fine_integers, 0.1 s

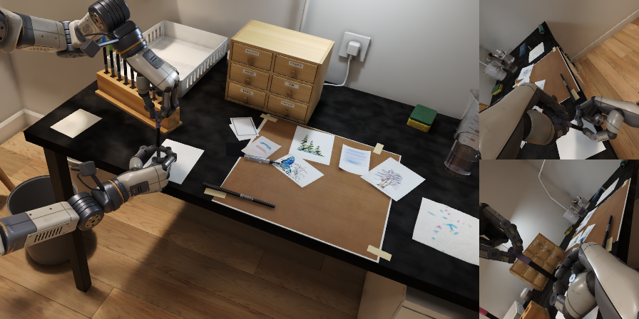R 360 324 77, -24 97 9, 97 24 7, 0, tips 17 35 107, 19 53 108, 7 45 62, -10 43 56, -22 42 51. L 357 317 169, 1 0 -100, -100 -7 -1, 1, tips 16 -37 125, 24 -54 125, 6 -53 126, -10 -40 63, -21 -40 56. Camera 757 -354 712, -22 73 -64, 92 37 11
35951,32358,7683,-9271,-12823,-11171,0,1728,3473,10681,1909,5317,10846,657,4546,6245,-988,4310,5620,-2185,4203,5106,35673,31747,16944,-22896,21427,-73,100,1553,-3740,12462,2392,-5368,12480,637,-5311,12579,-966,-3982,6265,-2092,-3954,5646

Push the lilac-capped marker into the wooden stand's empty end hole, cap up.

35925,32369,7626,-9267,-12827,-11172,0,1665,3962,10474,1999,4801,10550,658,4510,6286,-1007,4252,5570,-2132,4157,5102,35689,31748,16937,-22900,21430,-79,52,1550,-4565,12245,2321,-5140,12419,592,-4825,12377,-966,-3982,5965,-2092,-3954,5446
